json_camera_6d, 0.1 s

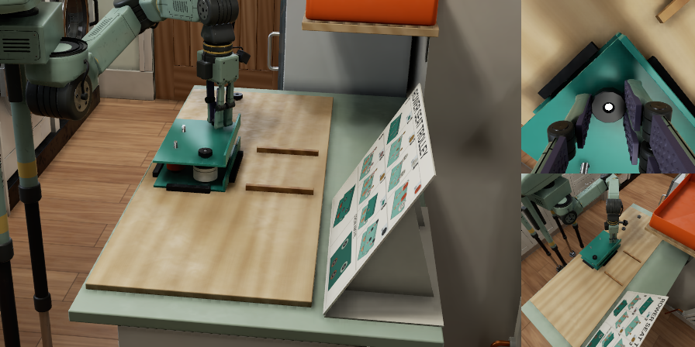R -96 -126 1934, -2 91 42, 66 33 -67, 27. Base. Camera 796, 2 -91 -42
{"arm": {"position": [-0.096, -0.126, 1.934], "rotation": [0.750, -0.261, 0.608, 0.661, 0.328, -0.675], "gripper": 0.027}, "base": [0.000, 0.000, 0.000]}

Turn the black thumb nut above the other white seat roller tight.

{"arm": {"position": [-0.096, -0.125, 1.934], "rotation": [0.959, -0.098, 0.265, 0.281, 0.408, -0.869], "gripper": 0.018}, "base": [0.000, 0.000, 0.000]}
